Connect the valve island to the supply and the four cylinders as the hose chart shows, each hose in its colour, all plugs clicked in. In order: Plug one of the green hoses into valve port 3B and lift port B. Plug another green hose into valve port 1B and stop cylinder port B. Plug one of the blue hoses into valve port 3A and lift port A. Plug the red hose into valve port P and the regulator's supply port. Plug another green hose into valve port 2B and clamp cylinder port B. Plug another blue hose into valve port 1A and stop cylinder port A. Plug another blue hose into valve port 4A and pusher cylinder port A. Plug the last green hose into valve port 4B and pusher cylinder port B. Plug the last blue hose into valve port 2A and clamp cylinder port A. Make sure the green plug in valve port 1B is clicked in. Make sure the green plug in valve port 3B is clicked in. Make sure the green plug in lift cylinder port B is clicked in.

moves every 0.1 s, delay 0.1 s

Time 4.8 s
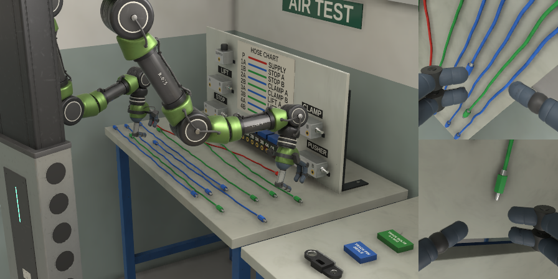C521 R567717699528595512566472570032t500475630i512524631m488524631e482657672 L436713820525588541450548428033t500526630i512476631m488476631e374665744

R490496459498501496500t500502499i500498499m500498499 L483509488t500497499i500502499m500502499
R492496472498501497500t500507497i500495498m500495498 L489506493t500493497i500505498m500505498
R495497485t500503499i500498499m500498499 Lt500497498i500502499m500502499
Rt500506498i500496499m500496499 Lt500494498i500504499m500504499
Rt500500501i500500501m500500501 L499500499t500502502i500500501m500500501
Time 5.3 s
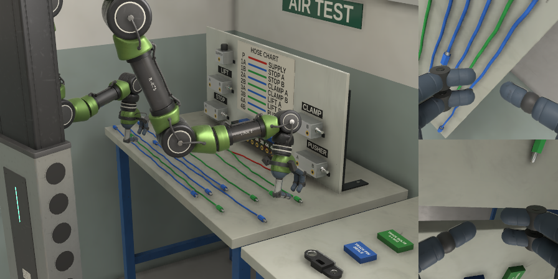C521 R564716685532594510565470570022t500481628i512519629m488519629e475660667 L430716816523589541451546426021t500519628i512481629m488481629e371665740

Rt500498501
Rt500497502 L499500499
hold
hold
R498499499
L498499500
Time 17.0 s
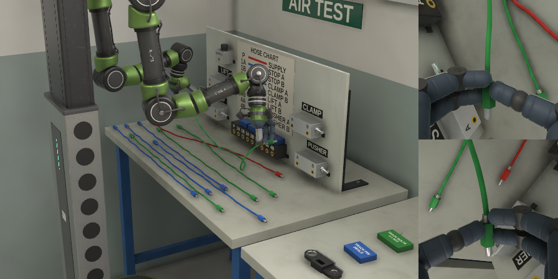C521 R547695750528594520530472591004t500489628i512509630m488511631e457659731 L480703880547588491413548508001t500510627i512495628m488488631e402659830

R478499539500478504500 L497482497497520494500t500493496i500503498m500512493
R479500540499479504500t500508496m500490494 L497481497497521494500t500492496i500503499
R479502540499479505500 L498481496498521494500m500514492
R480505540499479505500t500509495i500491494m500489493 L498481496498520494500
R481508541498479506500 L499481494498520493500t500491495i500502499m500515491
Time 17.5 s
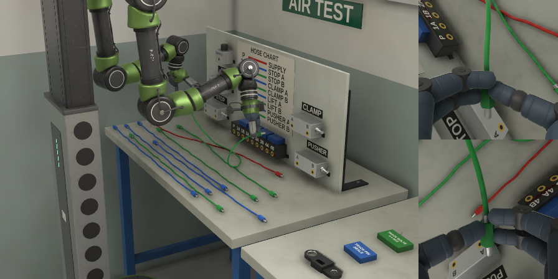C521 R537696770512596525498475597004t500489627i512509630m488511631e456659732 L479695878549582471425557534000t500509628i512498627m488488632e403659831

R482511542498479507500i500490493m500488492 L499482494498520493500
R484514543497479508500t500510494i500489493 L501482493498520492500t500490494i500503498m500516490
R485518543496479509500 L503482492497520492500
R489522543498479506500 L508485493496520493500
R492527543500480504500t500511493i500488492m500487491 L514488496496520494500t500489493i500503498m500518489
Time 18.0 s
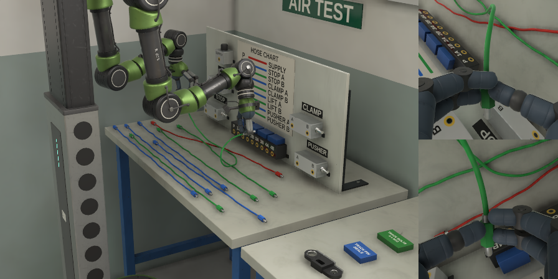C521 R531703787496598521473478594004t500489627i512509630m488511631e462658738 L480688875547576455443565550000t500509628i512499626m488487632e405659833

R497533541501481502500 L519494500495520494500
R502538539502483501500 L523499504495520494500
R508540533502486500500t500512492i500487491m500485490 L525504507496519494500t500487492i500504498m500519488
R512539526502490499500 L525506510497518493500
R513532517 L523506510498512495500m500520487
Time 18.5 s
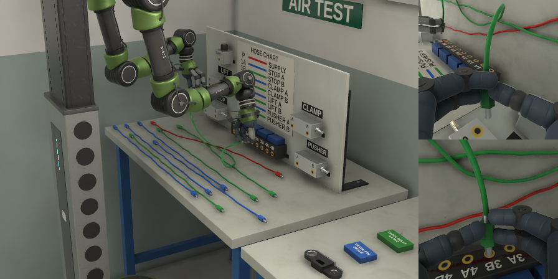C521 R532719803488597520452476584004t500489627i512509630m488511631e468656746 L490687877537568437466573559000t500508628i512500626m488487632e414656842

R511524511t500514492i500486490m500484489 L519504509t500486491i500505497m500521486
R508515506 L513502506
R505509502 L508501503501500499500
R502504500
hold
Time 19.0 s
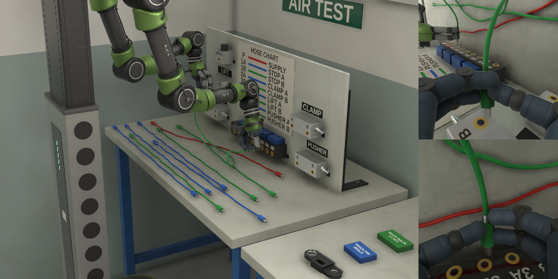C521 R536726806489597521450476583004t500489627i512509630m488511631e472655750 L496689879536567435471574560000t500508628i512501626m488487632e419655847

Li500505496m500522485
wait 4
R500500498 L499499498
hold
hold
Ri500485490m500483488 L500499499
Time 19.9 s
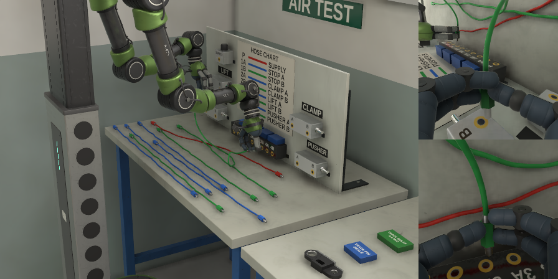C521 R536727806489597521450476583004t500489627i512509630m488511631e472655750 L496689879536567435471574560000t500508628i512501626m488487632e419655846

hold
Lt500486492m500522484
R500499499500500501500
R502498499498499504500
R505498499496497507500
R507498499495496509500
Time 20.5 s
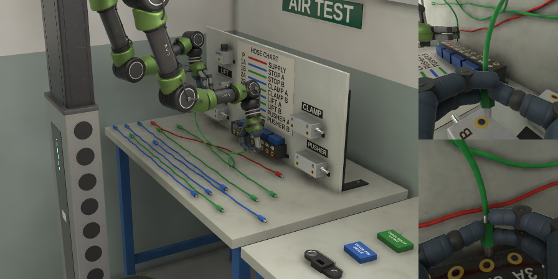C521 R537726806485597519450476583004t500489627i512509630m488510631e474653752 L496689879536567435471574560000t500508628i512501626m488487632e419655846

R508498500495496509500
R506498500496498507500
R504498500
R503499501t500513493i500485489m500483487
R504499501 Lt500487492m500523483
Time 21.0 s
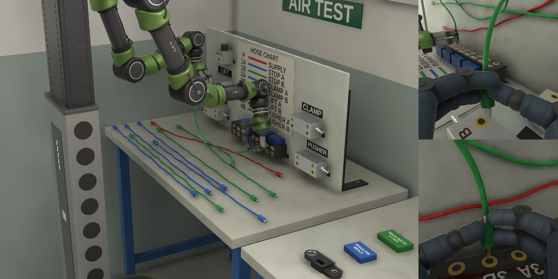C521 R539726806475596513450476583004t500489627i512509630m488510631e481650757 L496689879536567435471574560000t500508628i512501626m488487632e419655846

R505499502
R505499502
R505499502
R504499502
R503499501
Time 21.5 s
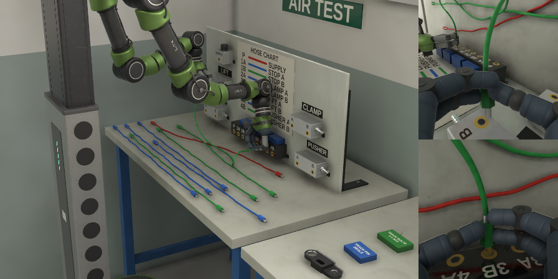C521 R542726807475596513450476583004t500489628i512508630m488510631e483649758 L496689879536567435471574560000t500508628i512501626m488487632e419655846

R503499501
hold
hold
hold
hold
hold
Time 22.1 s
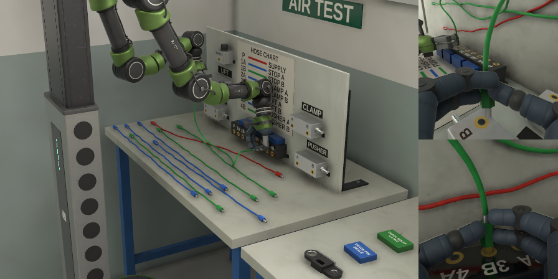C521 R542726808475596513450476583004t500489628i512508630m488510631e484648759 L496689879536567435471574560000t500508628i512501626m488487632e419655846

Lt500487493m500523482
R502499499501501499500
R504499500
R505499501
R504499501
R503499500
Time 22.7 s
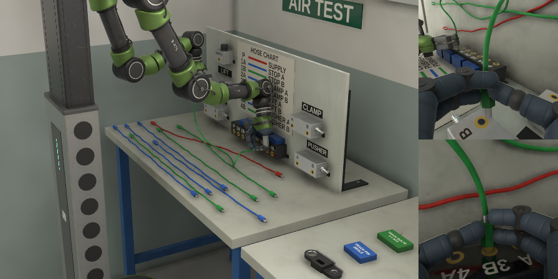C521 R543726808476596514450475583004t500489628i512508630m488510631e484648759 L496689879536567435471574560000t500508628i512501626m488487632e419655846

hold
hold
hold
Rt500506497i500492495m500490494
Rt500501500i500499500m500499500
Rt500498500i500502500m500501500
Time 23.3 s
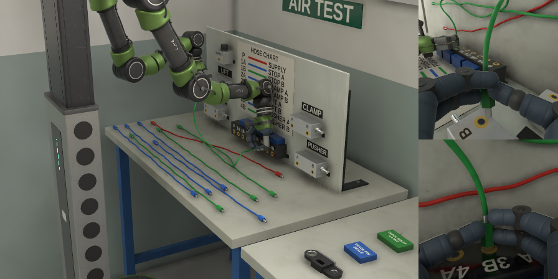C521 R543726808476596514450476583004t500489628i512508630m488511632e484648759 L496689879536567435471574560000t500508628i512501626m488487632e419655846

Rt500497500i500503500m500503500
Rt500496500i500504500m500504500 Lm500523481
Rt500491501i500510500m500509499
hold
Rt500495501m500505499
